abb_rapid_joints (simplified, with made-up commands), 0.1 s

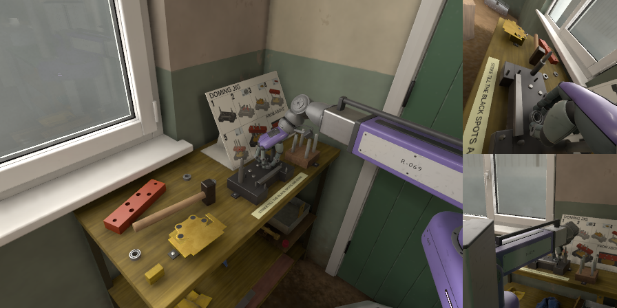R joints 37 89 87 34 -76 -72, 588 -276 816, -2 -1 -100, 86 50 -2, 21, tips 16 29 122, 24 65 123, 7 65 122, -8 29 64, -17 31 57. Torso joints 525. Base. Camera 478 520 1367, 25 -80 -55, -95 -31 3
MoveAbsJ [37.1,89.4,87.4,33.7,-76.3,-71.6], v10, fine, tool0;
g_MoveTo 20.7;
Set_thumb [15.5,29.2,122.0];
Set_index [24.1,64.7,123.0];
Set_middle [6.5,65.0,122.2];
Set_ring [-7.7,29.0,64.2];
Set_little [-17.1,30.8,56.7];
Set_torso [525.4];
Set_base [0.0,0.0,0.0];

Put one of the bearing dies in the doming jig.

MoveAbsJ [37.0,89.3,87.5,33.7,-76.2,-71.7], v10, fine, tool0;
g_MoveTo 6.1;
Set_thumb [16.4,38.7,119.0];
Set_index [22.8,58.2,121.4];
Set_middle [6.4,61.7,120.8];
Set_ring [-8.1,28.4,63.7];
Set_little [-16.4,30.8,57.6];
